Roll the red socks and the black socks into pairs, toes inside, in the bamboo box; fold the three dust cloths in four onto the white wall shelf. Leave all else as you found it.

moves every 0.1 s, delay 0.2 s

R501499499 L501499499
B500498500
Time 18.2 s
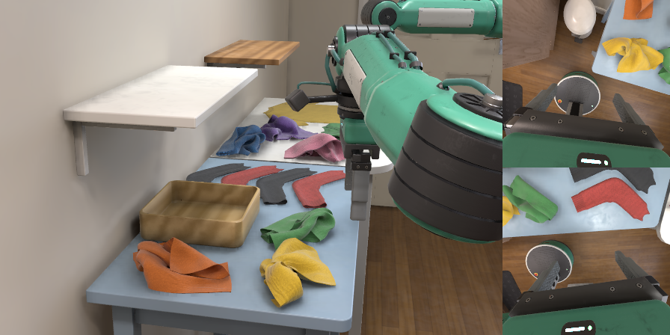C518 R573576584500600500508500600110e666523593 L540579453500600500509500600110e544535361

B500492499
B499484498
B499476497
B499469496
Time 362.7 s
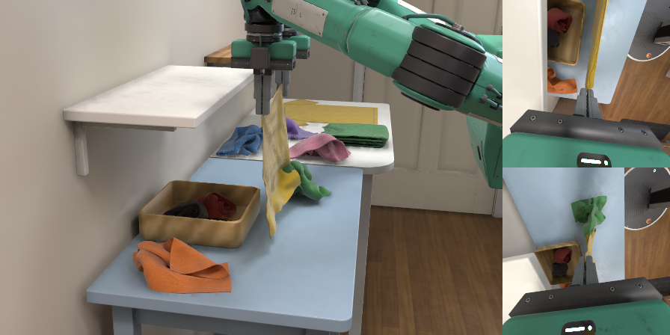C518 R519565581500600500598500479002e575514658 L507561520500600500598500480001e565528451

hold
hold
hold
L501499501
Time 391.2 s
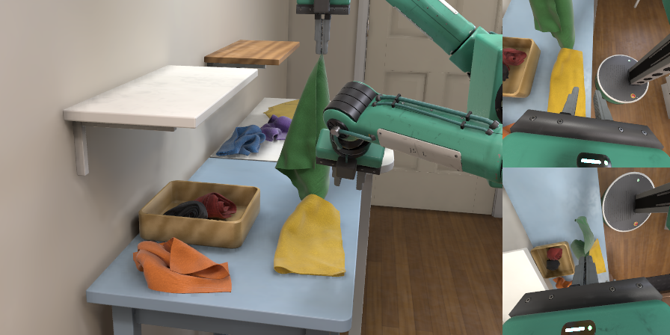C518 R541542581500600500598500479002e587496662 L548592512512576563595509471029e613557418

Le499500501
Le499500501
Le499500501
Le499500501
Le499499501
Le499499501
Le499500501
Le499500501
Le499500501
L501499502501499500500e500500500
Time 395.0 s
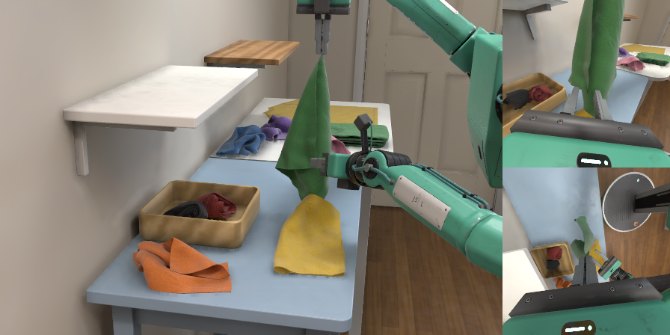C518 R541542581500600500598500479002e587496662 L539597559454521586588521542029e605596429

L494503513
L494503512
L495502511
L496501510
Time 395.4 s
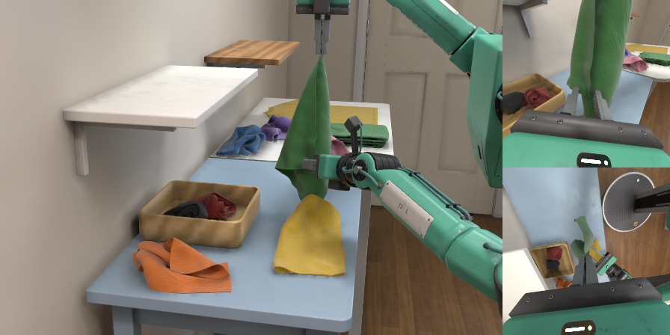C518 R541542581500600500598500479002e587496662 L535599564454521586588520542029e601604435

L498500506
hold
L501499501499500500497
L501499501500500500490
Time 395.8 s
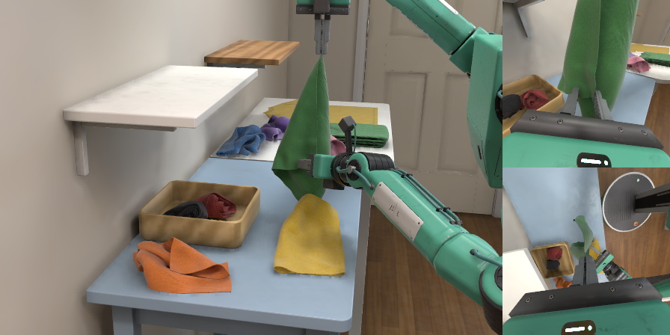C518 R541542581500600500598500479002e587496662 L534599566454521586588521542028e599608437

L501499501500500500490
L501499500500500500492
hold
hold
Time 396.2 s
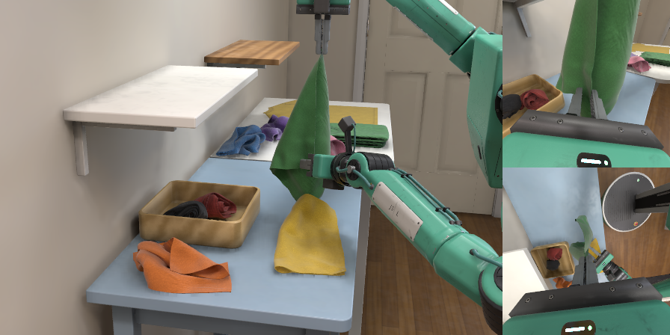C518 R541542581500600500598500479002e587496662 L534599566454521586588520542011e598607437

hold
L501499501500500501494
L501499501500500501494
L502499501500500500495
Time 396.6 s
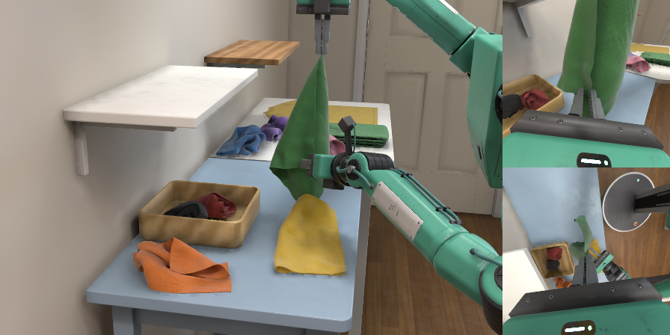C518 R541542581500600500598500479002e587496662 L534599566454521586588521542002e598607437

hold
hold
hold
hold
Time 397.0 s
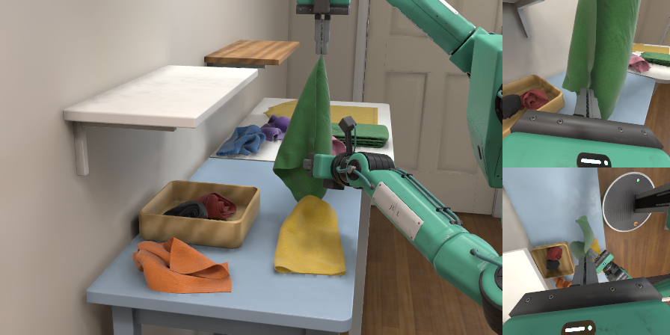C518 R541542581500600500598500479002e587496662 L534599566454521586588521542002e599608437

hold
hold
hold
hold
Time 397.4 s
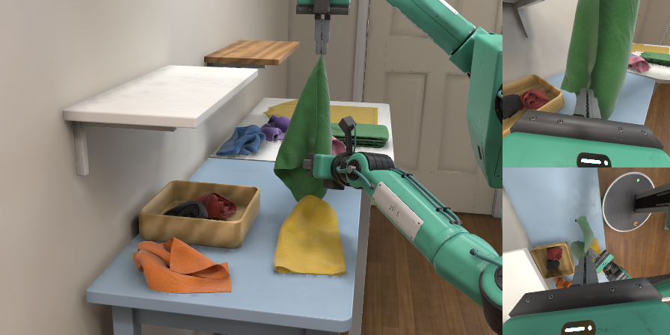C518 R541542581500600500598500479002e587496662 L534599566454521586588521542002e599608437

hold
hold
hold
hold
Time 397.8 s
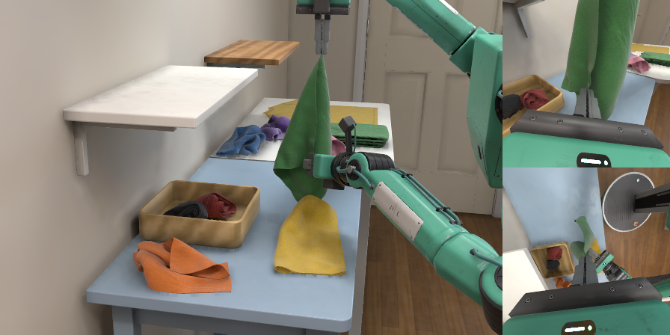C518 R541542581500600500598500479002e587496662 L534599566454521586588521542002e599608437

hold
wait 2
R504499503 L501497498497501500500
R506499506 L501495495494502499500
R507499508500501501500 L502494494492503499500
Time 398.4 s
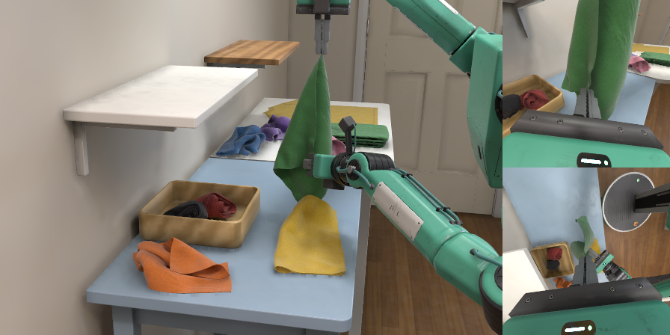C518 R541542581500600500598500479002e588496662 L534599566454522586589521541002e598606437

R508499508 L502494493491504499500
R509500508500501500500 L502492492491504499500
R509501508 L502492492490504498500
R509502509500501500500 L503491492489505498500
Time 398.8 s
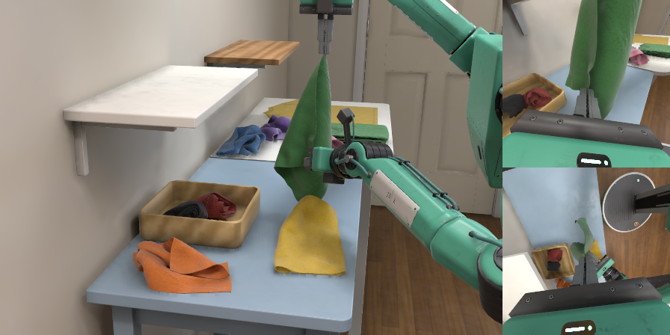C518 R543542584499600500598501478002e589495666 L534597563458532585591524535002e594595433

R510502510500502500500 L502491492488505498500
R510503510 L503491492488505499500
R510504511500501500500 L503490492487505499500
R511505511500501500500 L503489493487505498500
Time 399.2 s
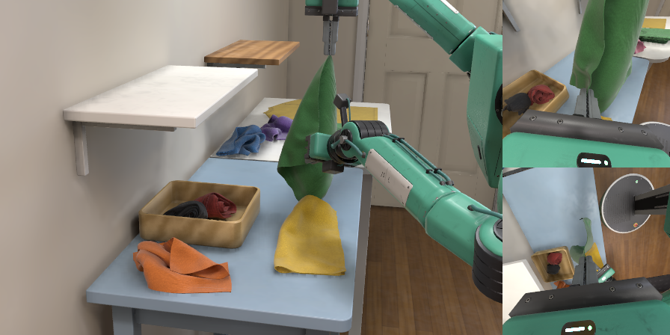C518 R547543588500600500597500475002e591495671 L535593559466548581593526524002e590587432

R511506512500502500500e507500512 L504489494486506498500
R511507513500502500500e507500512 L504489495486506498500
R511507513500502500500 L504488496486506498500
R511507514500502500500 L504487497485506498500
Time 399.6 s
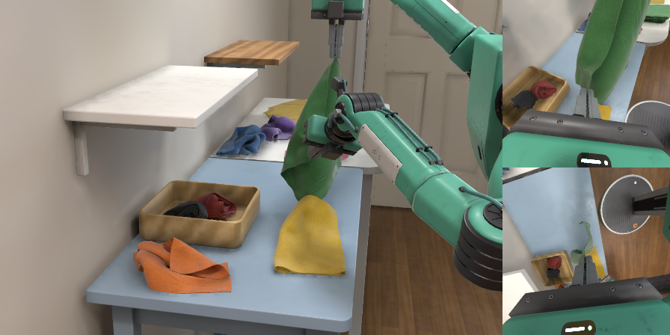C518 R551546593499600500596501473002e594495676 L536589556474564572596527511002e583584435

R511508515 L505487498485506498500
R511509516500501500500 L505487500486505498500
R511510516500502500500 L506486501486506498500
R512510516500502500500 L506486503485506498500
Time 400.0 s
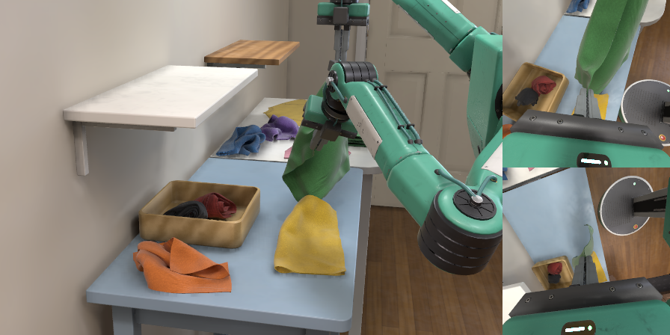C518 R555550599499600500596501471002e597497683 L537584555482579559597525497002e572581443

R511510517500502500500 L506486505485506498500
R511511518500502500500 L506486506486505498500
R510511517500502499500e508505515 L507486507486505498500
R510510516 L507486507486505498500
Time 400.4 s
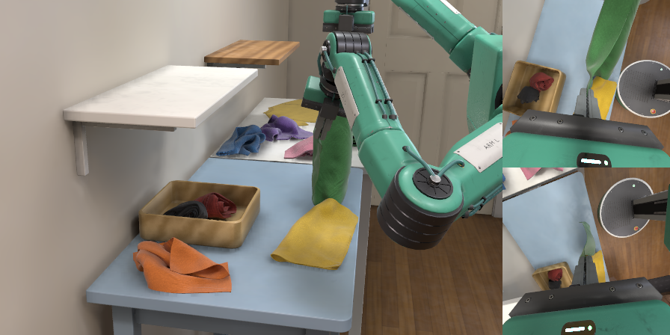C518 R559554605499600500595501468002e600499690 L539579556488589544597520486002e559575454

R510509515500501500500 L507487508487506498500e479475526
R509510515500502500500 L507487509488505498500e483469522
R508510515500502500500 L506487509489504498500e486466521
R508510513e504506506 L506488509489505498500e488467519
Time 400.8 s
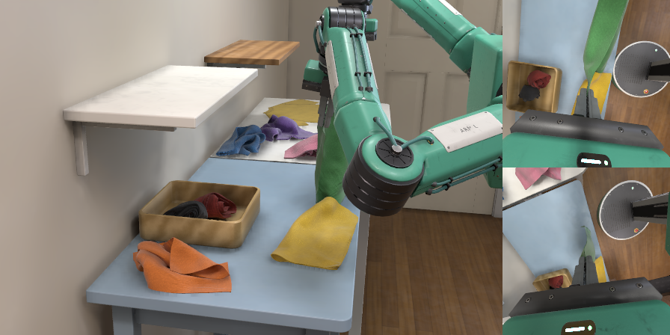C518 R563559612500600500594500466002e604501696 L542573559494597524596512474002e550565465

R507509512500501500500e506506511 L506489508489505498500e491468518
R506507511500502501500 L506489507491504499500e493472517
R506508510 L506490507492503499500e494476518
R506506508500501500500 L505490507492503499500e494480518
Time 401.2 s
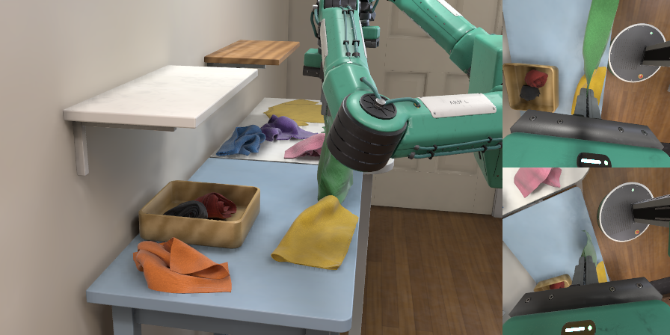C518 R565563617500600500593500464002e607503701 L544569562498599511594506467002e546551473

R505505506 L504492506493503499500e495484516
R503503503 Le498490509
L502498501
L501499499500500500500
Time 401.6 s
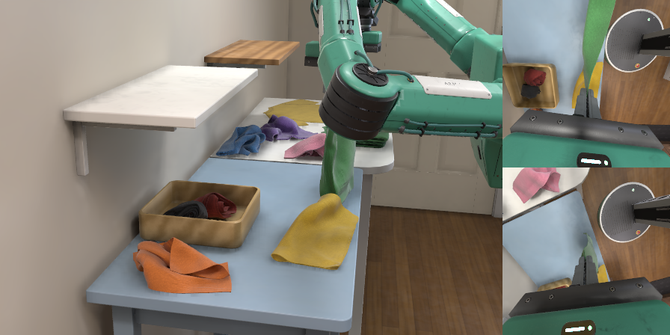C518 R567566620500600499593500463002e609505704 L545566565499600500593501463002e544544479

hold
L501499500
R501499501
hold
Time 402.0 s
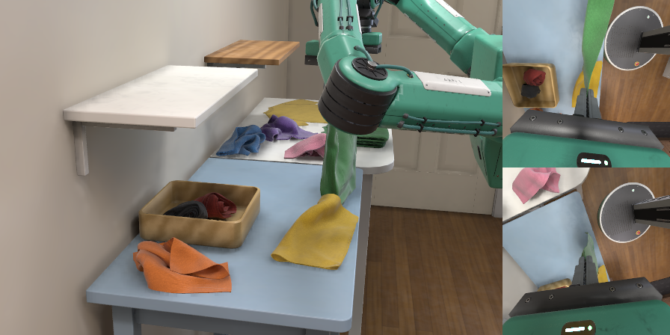C518 R567566620500600500593500463002e609505704 L545566565500600500593500463002e544544479

R501499500
hold
hold
hold
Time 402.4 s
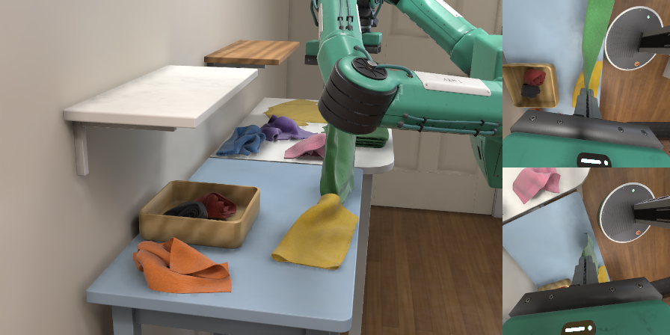C518 R567566620500600500593500463002e609505704 L545565565499600500593501463002e544544479

hold
hold
R503496505500499500500 L503500503500499500500
R505494510500497500500 L505501507500497500500e499494504
R506494513500496501500 L506502509500496500500e500490504
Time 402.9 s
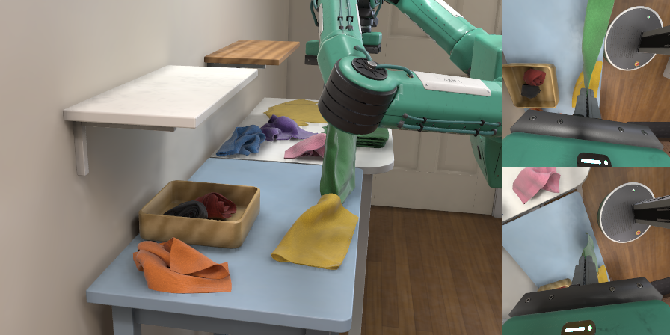C518 R568565621500600500593500464002e609505704 L546566566500600500593500464002e544544479

R505496512500496501500 L505503508500496500500e501489503
R503497510500496500500 L503504506500496500500e501491502
R501499508501496499500 L501504505500496500500e501491502
R498504507 L499507504e501494500
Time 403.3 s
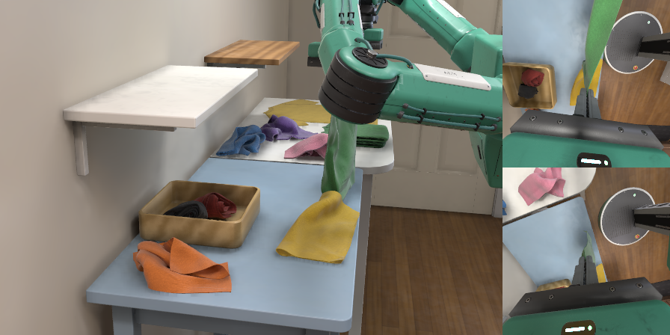C518 R569564626500600499595500470002e613507708 L547567569499600500595501470002e544539481

R494509507500499500500 L497509504e500498501
R491513506 L495511504e499502502
R488516506500500501500 L494512504
R487518506501500502500 L492513504501500501500
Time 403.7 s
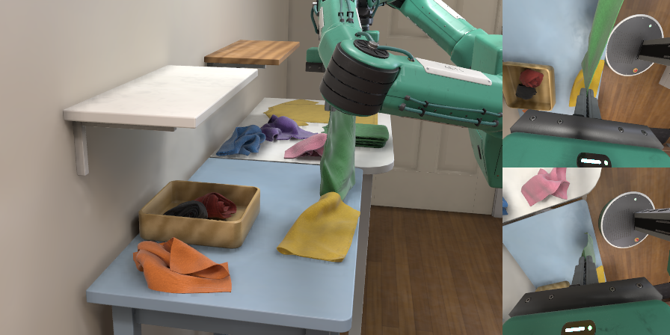C518 R566569629500600500596500471002e613509710 L545572571500600500596500471002e544537481

R487517505501500503500 L491513504501500503500
R486517504501500504500 L490514503501500504500
R485517505501500504500 L489514503501500504500
R484518505501500504500 L487515504501500503500
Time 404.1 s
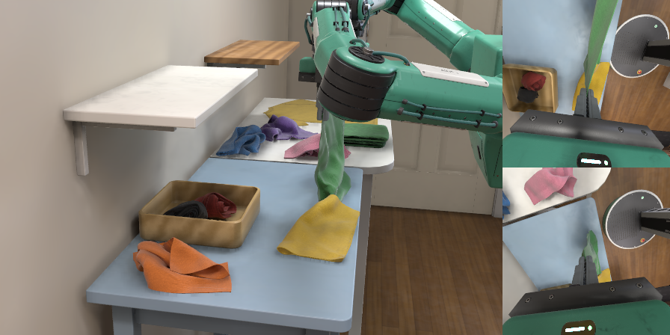C518 R560575631497600501596504471002e610513711 L541577573496600501596504471002e543540482

R483518505501500504500 L486516504501500503500
R483517504501500504500 L485516504501500504500
R483517504501500504500e492506497 L485515503502500504500
R483516504501500504500e492505497 L485514504502500504500
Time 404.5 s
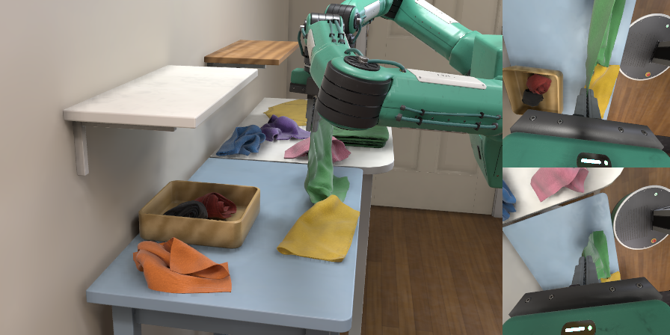C518 R552584634491600502595509471002e607517711 L534585575491600502595509471002e543544482

R483516505501500504500 L485515504501500504500
R484516505501500504500 L486515504501500504500
R485514505501500504500 L486513504501500504500
R486513504502500504500 L487512503501500504500
